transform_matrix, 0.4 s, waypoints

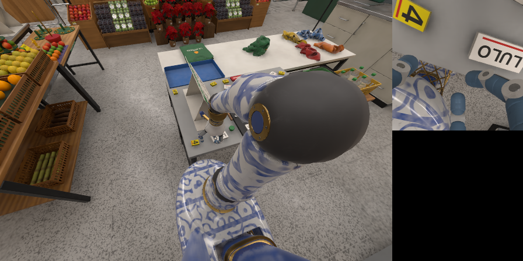R 298 -54 88, 0 -3 -100, -14 -99 3, 47, tips 0 -56 146, 16 9 147, -16 10 147. Base. Camera 7 130 670, 52 -17 -84, -30 -95 0
matrix: 0.990 -0.144 0.003 0.298 -0.144 -0.989 -0.032 -0.054 0.007 0.031 -0.999 0.088; gripper: 0.047; thumb: 0.000 -0.056 0.146; index: 0.016 0.009 0.147; middle: -0.016 0.010 0.147
base: 0.000 0.000 0.000

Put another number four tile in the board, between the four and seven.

matrix: 0.996 -0.092 0.009 0.341 -0.092 -0.996 -0.015 0.005 0.010 0.014 -1.000 0.041; thumb: 0.000 -0.057 0.147; index: 0.016 0.010 0.147
